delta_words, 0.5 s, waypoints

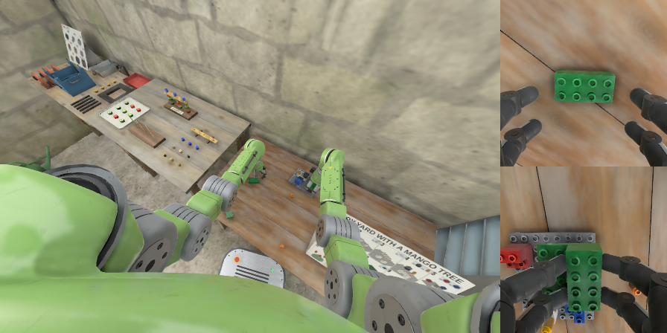R 335 808 385, 1 100 0, -62 0 -78, 25, tips 18 -20 145, 18 21 145, -18 21 145, -18 -20 145. L 20 854 475, 0 100 0, -100 0 -8, 86, tips 19 51 147, 18 -51 147, -18 -50 147, -18 51 147. Base. Camera 897, 0 85 53, 100 0 0

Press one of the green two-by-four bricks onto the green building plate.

R down 2 near 1 tipaway 0 open 8t500496500i500504500m500504500r500496500 L right 0 ccw 1 open 1t500500500i500500500m500500500r500500500 B500500500
